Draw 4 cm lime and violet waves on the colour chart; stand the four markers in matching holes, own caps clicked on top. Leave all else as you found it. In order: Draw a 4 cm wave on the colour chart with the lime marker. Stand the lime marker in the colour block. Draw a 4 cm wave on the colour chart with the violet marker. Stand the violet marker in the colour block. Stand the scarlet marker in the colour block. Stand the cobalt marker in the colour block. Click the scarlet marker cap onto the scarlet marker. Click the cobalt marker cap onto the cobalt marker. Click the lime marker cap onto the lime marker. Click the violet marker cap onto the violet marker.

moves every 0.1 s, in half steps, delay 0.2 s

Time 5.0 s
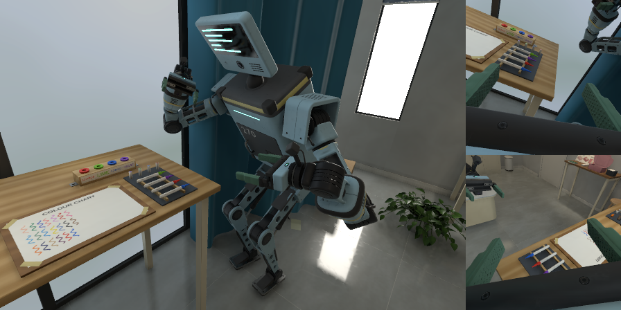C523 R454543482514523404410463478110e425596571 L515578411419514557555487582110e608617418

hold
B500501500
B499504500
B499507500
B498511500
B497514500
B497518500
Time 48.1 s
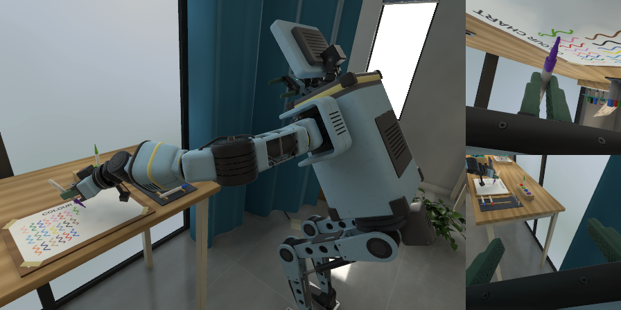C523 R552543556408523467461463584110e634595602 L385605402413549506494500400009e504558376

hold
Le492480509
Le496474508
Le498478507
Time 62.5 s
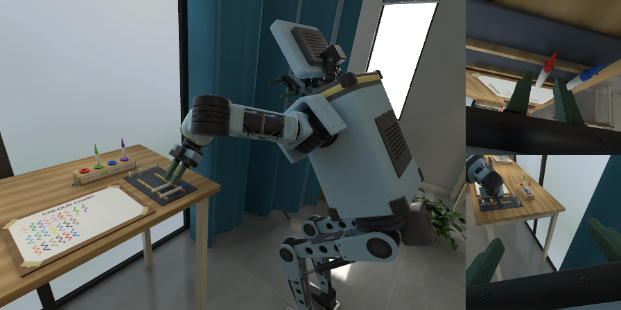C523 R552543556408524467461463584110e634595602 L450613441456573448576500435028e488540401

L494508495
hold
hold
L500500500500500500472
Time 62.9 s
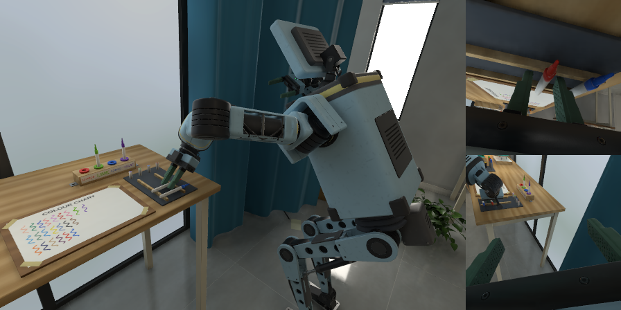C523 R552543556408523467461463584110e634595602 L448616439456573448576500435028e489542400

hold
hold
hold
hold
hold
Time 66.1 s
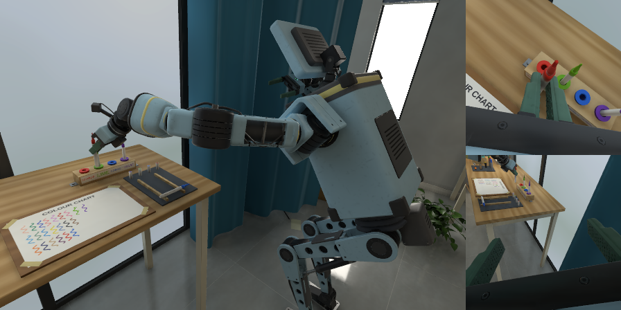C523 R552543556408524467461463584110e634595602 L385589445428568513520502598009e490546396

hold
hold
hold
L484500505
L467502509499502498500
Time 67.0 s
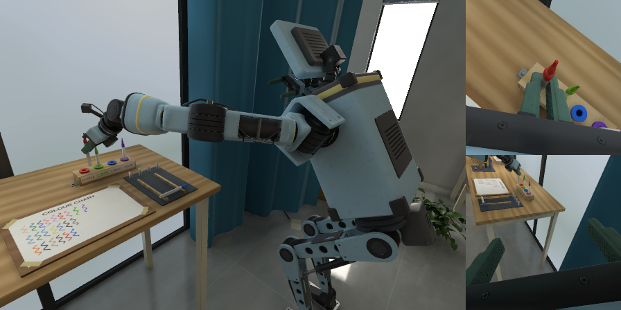C523 R552543556408524467461463584110e634595602 L376590448429569514520500598009e485546408

L484516505
L491514502
L496516501
L498522501
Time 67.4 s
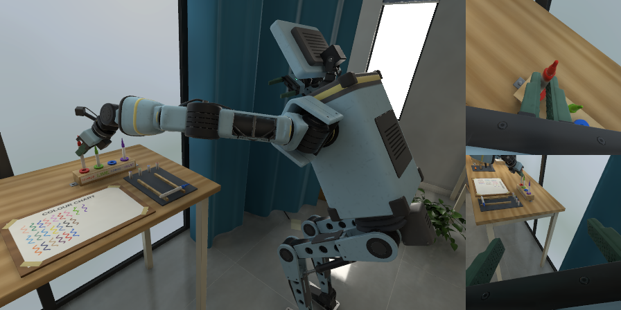C523 R552543556408524467461463584110e634595602 L372593449429569514520501598009e483547413

L500528500
L500532500
L500532500
L500526500
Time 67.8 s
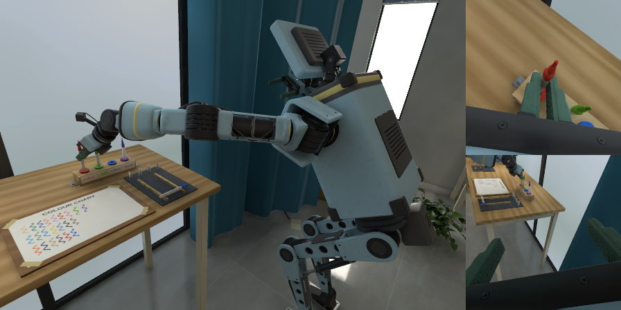C523 R552543556408524467461463584110e634595602 L371600449429569514520501598009e482550415

L500520500
L500512500
L500506500
hold
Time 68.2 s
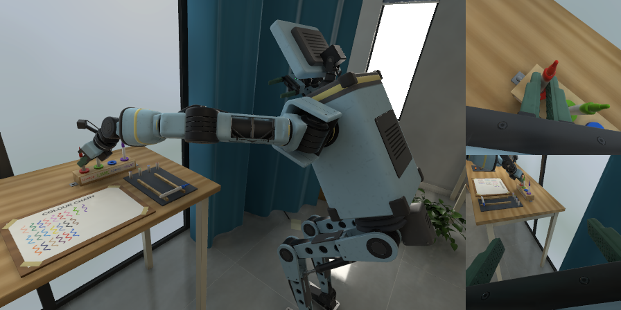C523 R552543556408524467461463584110e634595602 L371604449429569514520501598009e482551415

hold
hold
L500502500499500498519
hold
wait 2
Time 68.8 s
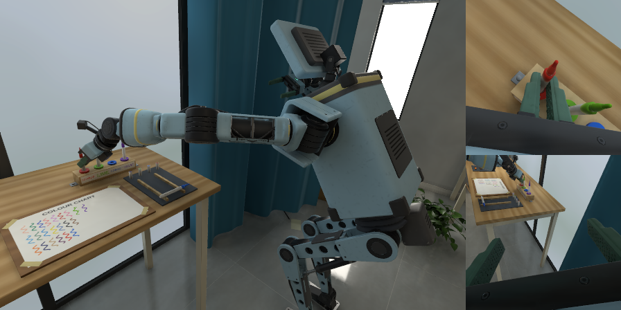C523 R552543556408523467461463584110e634595602 L371605449429569513520502598023e482551416

L503496500
L518482497
L536470491498502501500
L558466487487506502500
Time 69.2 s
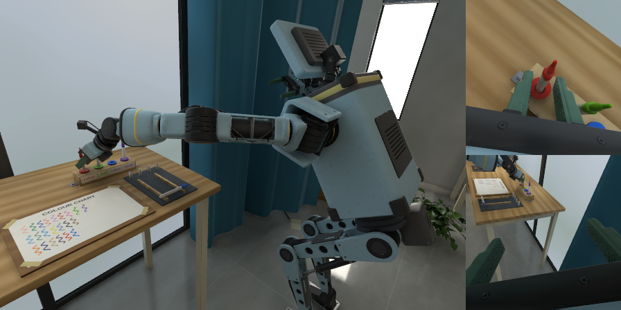C523 R552543556408524467461463584110e634595602 L372604449429569513520502598028e482550413

L573470488472514503500e530486426
L583484491455524503500
L587500491440530502500
L588506492433534500500
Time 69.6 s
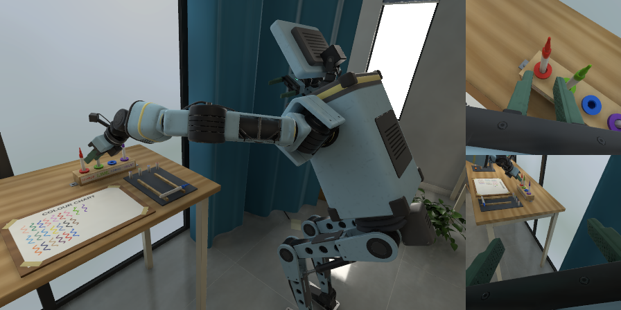C523 R552543556408523467460463584110e634595602 L386597447428569509527516595028e489546398

L590506491430534496500
L590508491431534491500
L592508490432536485500
L592508490433536482500
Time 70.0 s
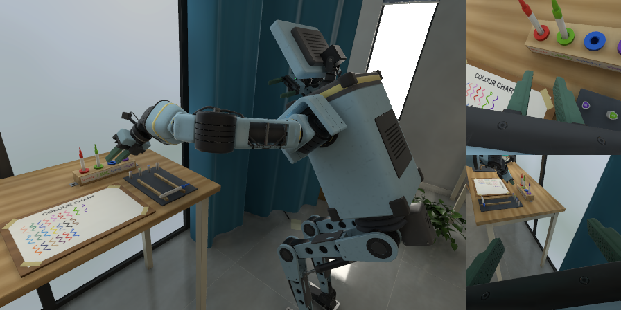C523 R552543556408523467460463584110e634595602 L403597445429570494546553571028e492547391

L592508490435536478500
L593508491437536474500e502498499
L595508490437536472500e500494503
L595508490438536466500e496490508
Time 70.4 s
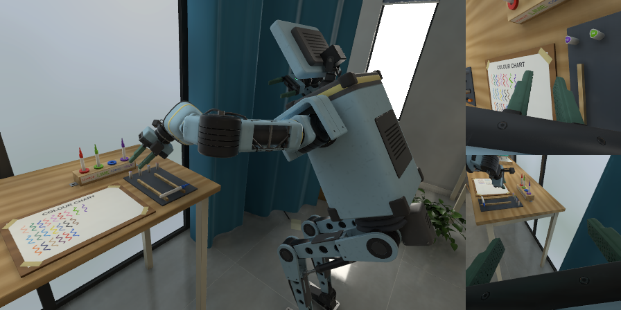C523 R552543556408523467460463584110e634595602 L425599443434571476569570517028e495547388

L593508491441536464500
L595510490443536460500
L592510490445536459500
L578516488451534457500
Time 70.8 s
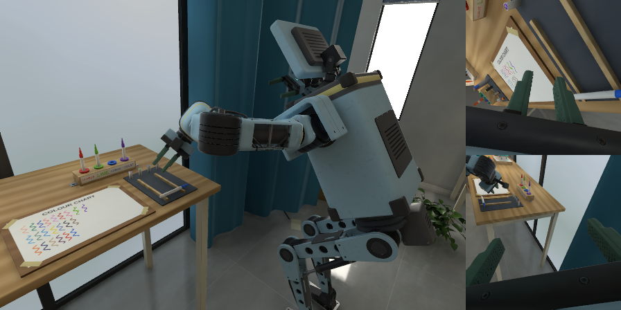C523 R552543556408523467461463584110e634595602 L443600442441572463581553474028e494546389

L560526483459530458500e494472522
L531534482472522468500e497470520
L510534483482514479500e497476517
L501522487490506490500e498492507
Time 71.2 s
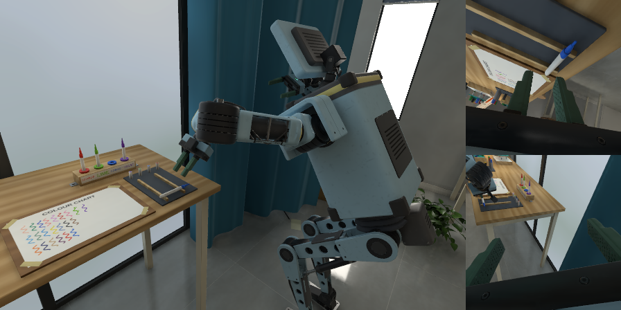C523 R552543556408524467461463584110e634595603 L461605439453573450578508438028e493539394

L499508496498502497500e500496503
Le500498500
hold
hold
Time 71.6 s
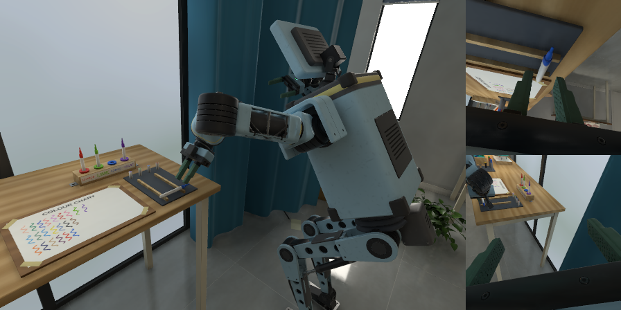C523 R552543556408524467461463584110e634595602 L461609437455573448576500435028e493537395

L491512492
L485522483
L483526480
L484526482
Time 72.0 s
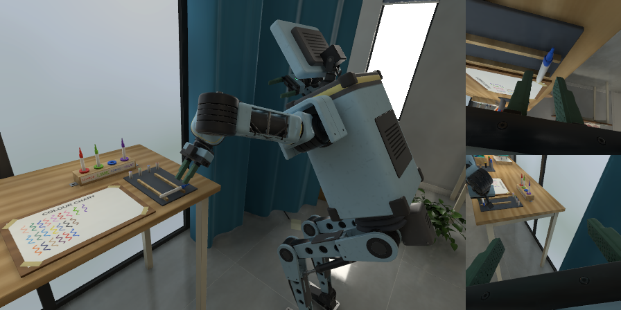C523 R552543556408523467461463584110e634595602 L460610436456573448576500435028e493539394

L487522485
L490516490
L495508494
hold
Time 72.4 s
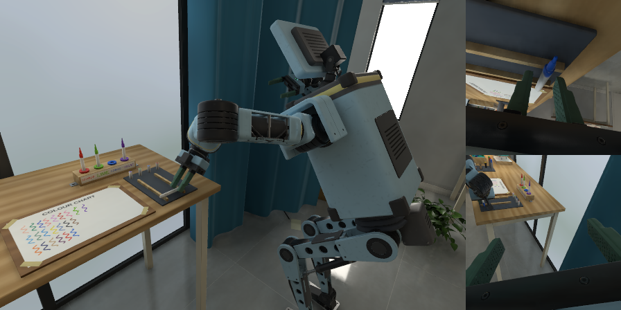C523 R552543556408524467461463584110e634595602 L457615432456573448576500435028e493542392

L500500500
L500500500500500500472
hold
hold
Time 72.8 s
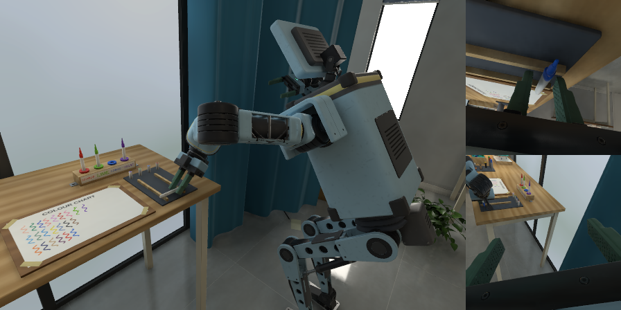C523 R552543556408523467461463584110e634595602 L457616431456573448576500435028e493542391

hold
hold
hold
L498478501
L497454502502498503500
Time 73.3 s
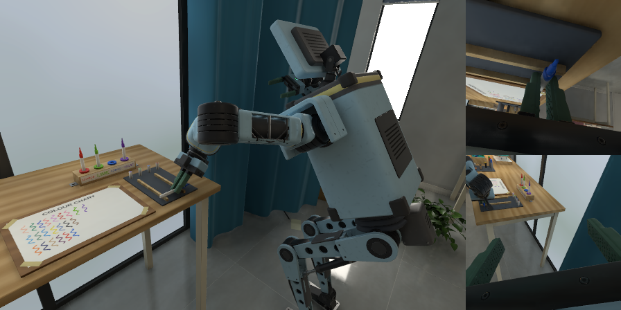C523 R552543556408523467461463584110e634595602 L457616431456573448576500435009e493542391

L483444510513488515500
L467448519526478528500
L456462528537470537500
L446474532545466541500
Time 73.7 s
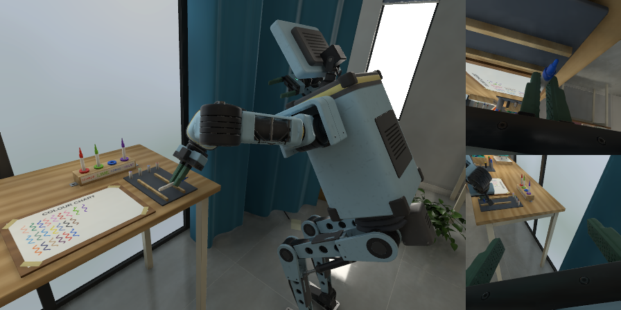C523 R552543556408523467461463584110e634595602 L454606433453573451579510440009e495542388

L445480533548464539500
L446480535550464538500
L446480535553466535500
L446480535556466533500e497512502
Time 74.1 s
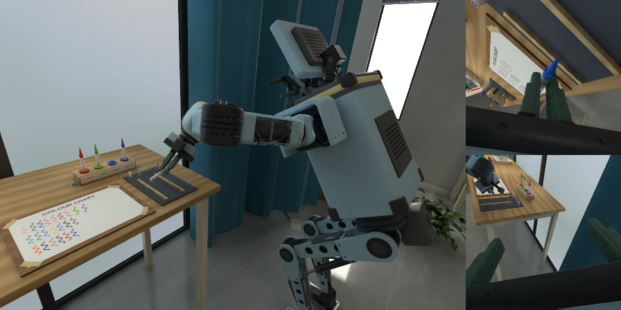C523 R552543556408524467461463584110e634595602 L442601440443573462582550473009e495541390

L446480535558466529500e497510502
L447482536561466525500e497506502
L447480536563466521500e496502505
L449480535563466518500e496502505
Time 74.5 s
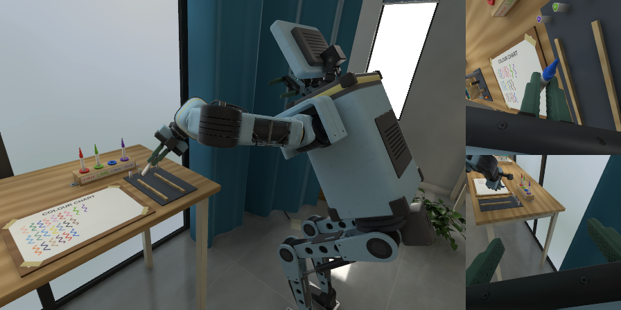C523 R552543556408524467461463584110e634595602 L430596448434571476569570520009e494543390

L449480535563466516500e495504506
L449482535564466510500
L447482536565468507500
L447484536565468504500
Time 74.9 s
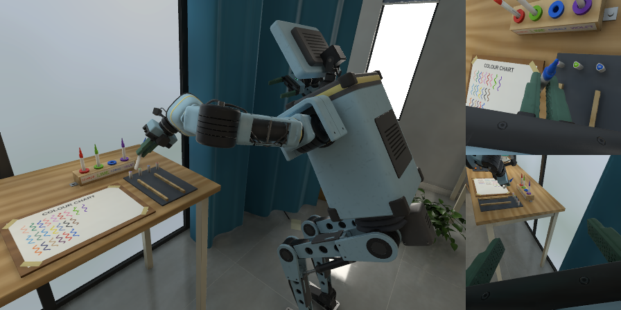C523 R552543556408524467461463584110e634595602 L419592455430570492548556568009e493543392

L448490531559470499500
L450496527552474497500
L457502522542480496500
L466508515528488497500
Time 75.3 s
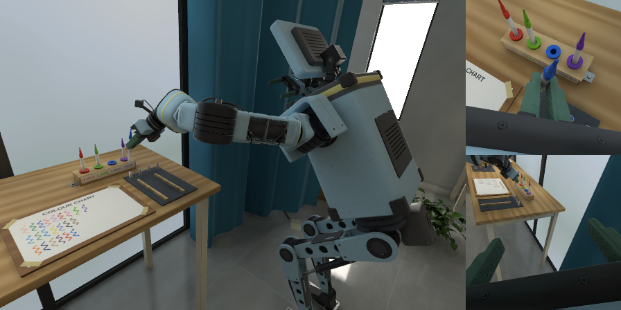C523 R552543556408524467461463584110e634595602 L408590462429570506530523593009e491542395

L482506506513494498500
hold
L500500500
L500500500
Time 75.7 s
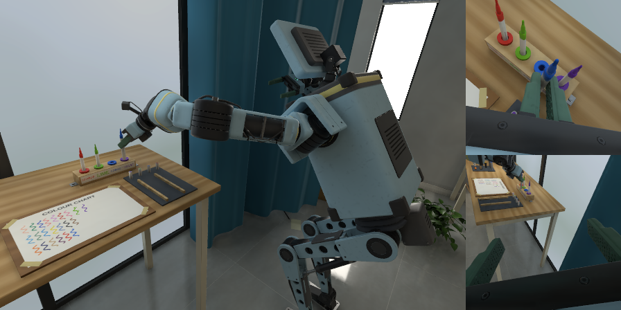C523 R552543556408524467461463584110e634595602 L401591465429569514519501598009e489542399

L497500500
L484500505
L469502508
L458504511500500503500
